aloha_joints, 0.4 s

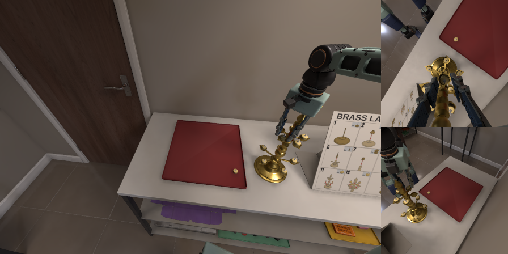R joints 49 41 72 95 -40 75 55, 521 -6 281, 0 0 -100, 42 91 0, 32. Torso joints 407. Camera -3 166 726, 66 27 -70, 38 -93 0
[0.857, 0.708, 1.261, 1.659, -0.698, 1.305, 0.968, 0.24, 0.407]

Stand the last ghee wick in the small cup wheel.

[0.869, 0.655, 1.363, 1.723, -0.664, 1.323, 0.951, 0.24, 0.406]
